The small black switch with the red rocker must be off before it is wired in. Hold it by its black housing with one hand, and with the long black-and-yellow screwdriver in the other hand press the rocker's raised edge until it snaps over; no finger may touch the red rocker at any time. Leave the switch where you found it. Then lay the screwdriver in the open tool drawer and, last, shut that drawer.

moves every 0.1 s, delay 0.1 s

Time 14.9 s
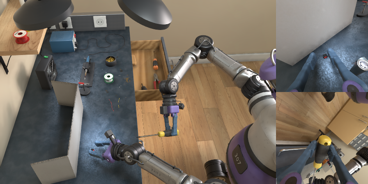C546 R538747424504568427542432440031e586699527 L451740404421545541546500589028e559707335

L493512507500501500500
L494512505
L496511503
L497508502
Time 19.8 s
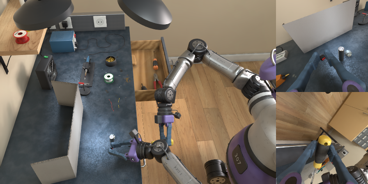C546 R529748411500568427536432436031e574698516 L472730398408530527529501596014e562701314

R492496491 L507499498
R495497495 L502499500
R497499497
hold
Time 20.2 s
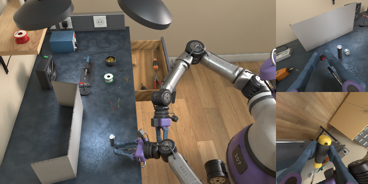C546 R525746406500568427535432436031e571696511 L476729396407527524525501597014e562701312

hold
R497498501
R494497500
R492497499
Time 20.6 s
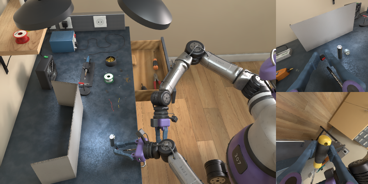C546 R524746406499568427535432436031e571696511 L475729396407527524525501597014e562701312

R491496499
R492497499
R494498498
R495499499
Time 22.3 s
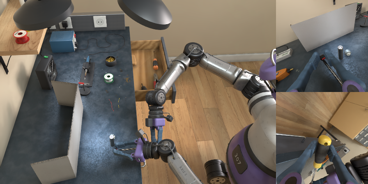C546 R519744405500568427536432436031e568697508 L475729396406526523524501597014e562702313

hold
R498499499
hold
hold
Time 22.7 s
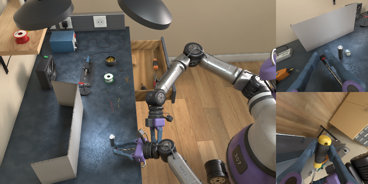C546 R519744405500568427536432436031e568697508 L475729396406526523524501597014e562702313

R502500501
R507502502
R514505506
R520507510e511498515
R522507519e516498520
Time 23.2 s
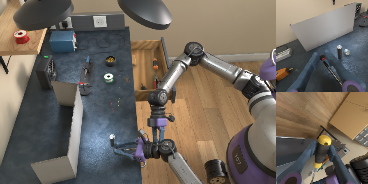C546 R523746406499568427535432436031e571697512 L475729397407527524525501597014e562701312

R520507529
R516505538501501499500 L498501501500501499500
R512503545501503498500 L494502502
R508500548502506497500e533502528 L488503503499503498500
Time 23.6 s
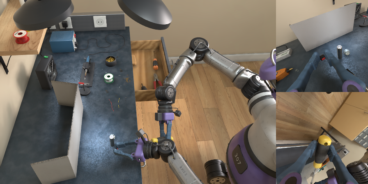C546 R531748418499568427535432436031e580698521 L475729397407527524525501597014e562701312

R507498548504510495500 L483506505498505496500
R507495547505513494500 L477507506498506495500
R507494547506514493500 L474508508498507494500
R506494548506515492500 L472509508498507494500
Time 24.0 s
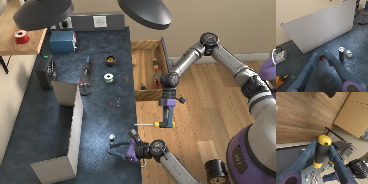C546 R535747442492573432517434427031e600699535 L466732399411534530533502594014e561701319

R506494547506515493500 L473509508498507494500
R506494546505515493500 L475509508499507495500
R506494544505515493500 L477508507499506496500
R506494545506515493500 L480510506499505497500
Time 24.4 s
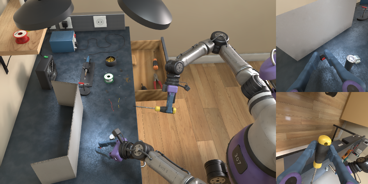C546 R538745460486578439495438422031e611702540 L455735403417541538542501591014e560700329

R506493547506515493500 L484512507499503497500
R506494548506515492500 L489514507
R505494548506516492500 L493515506500501500500
R500496547506516493500 L495514505
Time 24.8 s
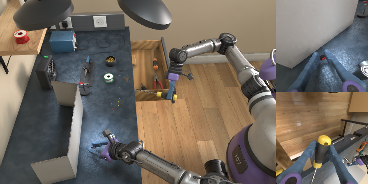C546 R541742481482584449471446421031e622707543 L448740406421545541546500589014e560708341

R495499546506516493500 L497513504
R489502545506516492500 L498510503
R483504544506516492500 L499507501
R479505543506515493500 L500505501
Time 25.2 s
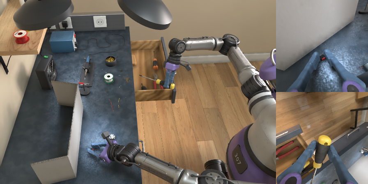C546 R539742503482591462443459429031e624708544 L447746408421545542547500588014e560714347

R478506542507515493500e483487496 Le500500501
R477506542507516493500e481485495 L500501500
R477505543506516494500e479486494
R478507542506516493500
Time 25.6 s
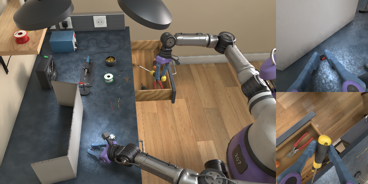C546 R531745520484595473426471439031e618704542 L447747408421545542547500588014e561714347

R477506542507516493500
R477506542507516493500
R478506542506516494500
R479506539506514494500
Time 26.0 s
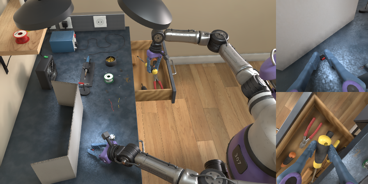C546 R520748541491598485409486460031e602698536 L447747408421545542547500588014e561714347

R481505534506513494500
R486503524505510496500
R491502515503506498500
R494500508
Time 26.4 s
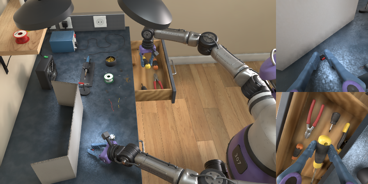C546 R514750554497600492403495475031e591697530 L447747408421545542547500588014e561714347

R497500502
R499500500501500500500
hold
L500501499500500499513
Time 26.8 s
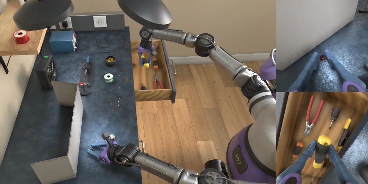C546 R513751556497600493403496477031e588697528 L447747408421545542547500588014e561714347

hold
hold
hold
hold
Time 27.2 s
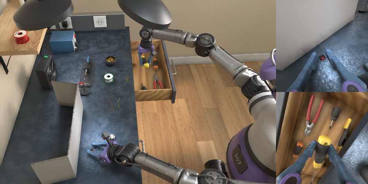C546 R513751556497600493403496477031e588697528 L447747408421545542547499588027e561714347

L499499499
R500502500 L500496499
R500509500 L502489498
R500517500 L504481494
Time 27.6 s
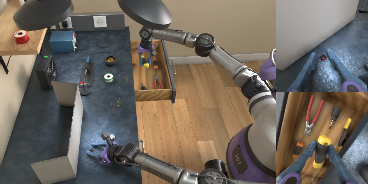C546 R513751556497600493403496477031e588698528 L447746408421545542547500588027e560712345

R500527500e500506501 L507475489
R500534500 L511470483500500500523e499467465
R500536500 L515467478e503463460
R500535500 L519466474e507464457
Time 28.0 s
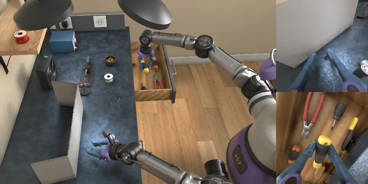C546 R513762556498600493403496477031e588701529 L450736403421545542547500588027e559703335

R500528500 L519468474
R500521500 L518471475
R499514500 L514478482
R499509500 L509486488
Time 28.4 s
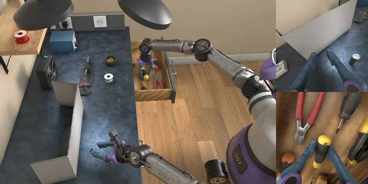C546 R513776556498600493403496477031e587706528 L458722391421545542547500589027e563689318

R500506500 L505494495
R500503500
L500499500
hold
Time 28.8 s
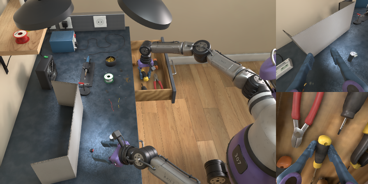C546 R513778556497600494403496477031e587708528 L460718388421545542547500588050e565687313

hold
R500502500500500500515
hold
L499501500
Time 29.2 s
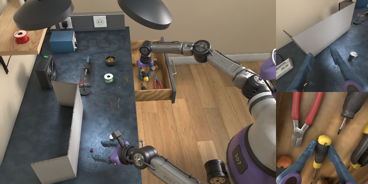C546 R513778556497600494403496477034e587708528 L460718388421545542547500588050e565687313

hold
R501499500
R500495500
R500488500
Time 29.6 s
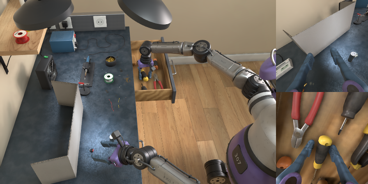C546 R513778556498600494403496477046e587708528 L460718388421545542547500588050e565687313

R500479500
R501470501
R501462500
R503458499500500501463
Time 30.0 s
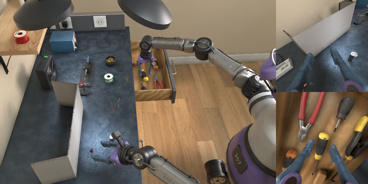C546 R513765556497600494403496477046e589702529 L460718388421545542547500588050e565687313

R509461497501500504500e527482513
R518470495502500508500
R527480493502499511500
R533487490502499514500
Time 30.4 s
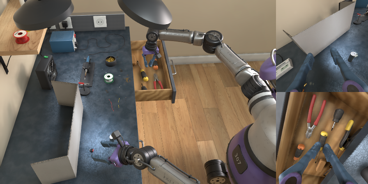C546 R519752554488599496404488476007e600698535 L460718388421545542547500588050e565687313

R536491488503499516500
R538493487503498517500
R538495488503498517500
R536497489503498518500e558549495
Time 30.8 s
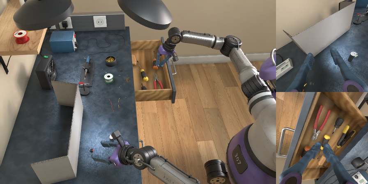C546 R535748549463593501410465473007e630711544 L460718388421545542547500588050e565687313

R534500490503498518500e554547488
R532504490503499517500e551545481
R530508491503499517500e550542475
R528510492503498517500e548540469
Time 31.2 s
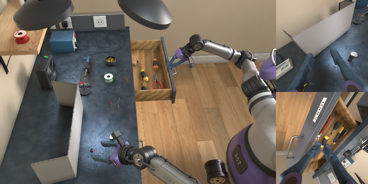C546 R550748544439579505424443469007e655733539 L460718388421545542547500588050e565687313

R528512492503498516500e546540462
R525514492503499516500e543534458
R519521493503499513500e540516464
R512528495502499510500e535499475
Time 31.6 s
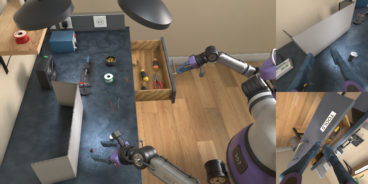C546 R562756540420559508442427463007e680751519 L460718388421545542547500588050e565687313

R502534497501499506500e523489489
R494536498e509484503
R486531499500500501500e496481515
R479521499e486482522
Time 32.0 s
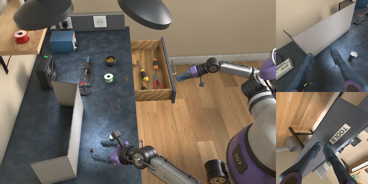C546 R561769539417555508447424462007e686747517 L460718388421545542547500588050e565687313

R473510499e478483526
R467503498e469487527
R461502498
R456502497
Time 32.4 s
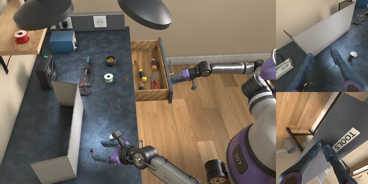C546 R549773538416554508447424462007e677739527 L460717388421545542547500588050e565687313

R456501497
R456500497
R456500497
R457499498e452467521
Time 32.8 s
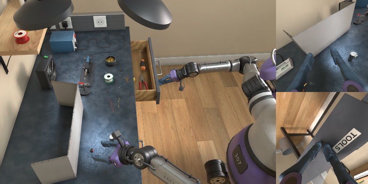C546 R531773538416554508447424463006e659739536 L460718388421545542547500588050e565687313

R459499499500500500500e448444522
R459499499e443441515
R457499498
R457499498
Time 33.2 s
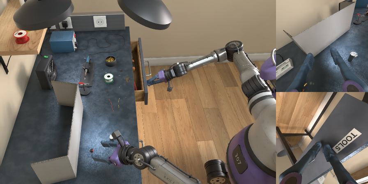C546 R511773537417554508447424462006e631715544 L460718388421545542547500588050e565687313

R460499498e450472494
R465499498e460486492
R473499498e473495494
R482499498e482497495
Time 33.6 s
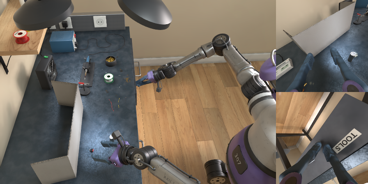C546 R498773536417555508447424462007e614707542 L460718388421545542547500588050e565687313

R490499499e490498497 L500501500
Re496500499
hold
hold
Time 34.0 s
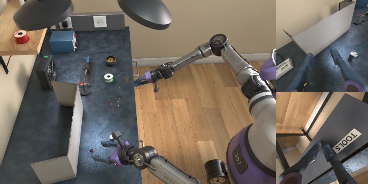C546 R496773536417554508447424463007e613707541 L460718388421545542547500588050e565687313

R495498499
R493498499
R492498499
R491499499e493500498
R491499499e493502498
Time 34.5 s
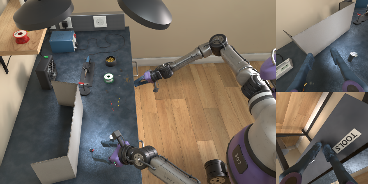C546 R495773536417554508447424463006e612707541 L460718388421545542547500588050e565687313

R491499499e493502498
R490499499e493501498
R490498499e493501498
R491498499e493502498
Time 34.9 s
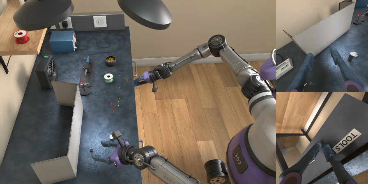C546 R493773536417554508447424463006e610708541 L460717388421545542547500588050e565687313

R499501500500500500500 L499501500
R500500500
hold
hold
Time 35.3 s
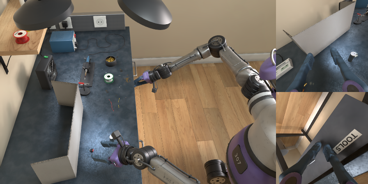C546 R493774536417555508447424463007e611709541 L460718388421545542547500588050e565687313

hold
hold
R505497500
R514497501
R526495503500500500500
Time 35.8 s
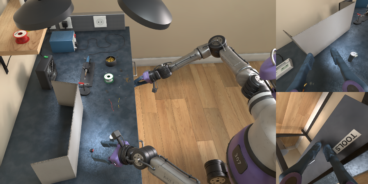C546 R494773535417555508447424462007e612709541 L460718388421545542547500588050e565687313

R534492503500500500540
R538488503500500500540
R538485502500499500540
R531486502500499500540e538506502
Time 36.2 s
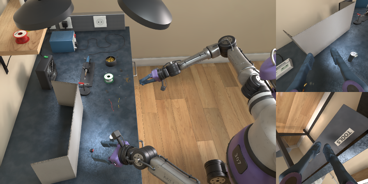C546 R510769537417555508447424462024e634714544 L460718388421545542547500588050e565687313

R522489502500500500533
R511495501
R503498500
hold
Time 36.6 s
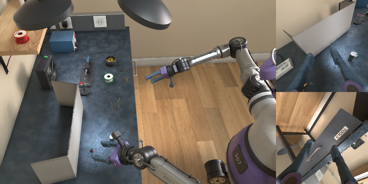C546 R519765537417554508447424462064e641714544 L460718388421545542547500588050e565687313

hold
hold
hold
hold
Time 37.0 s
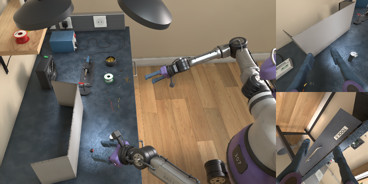C546 R519765537417555508447424462070e641714544 L460718388421545542547500588050e565687313

hold
hold
hold
hold
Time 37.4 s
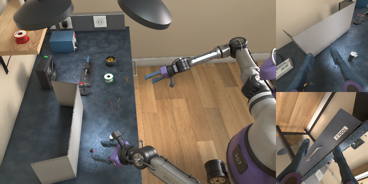C546 R519765537417555508447424462070e641714544 L460718388421545542547500588050e565687313

done
